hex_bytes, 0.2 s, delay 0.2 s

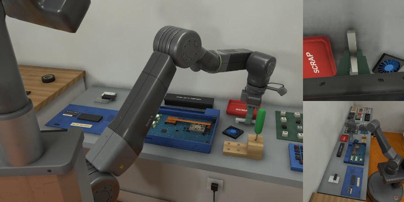R 337 597 929, -9 100 3, -33 0 -94, 13. Base. Camera 1438, -3 47 88, 100 5 0

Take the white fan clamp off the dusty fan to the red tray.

800800800800800800B67800800800
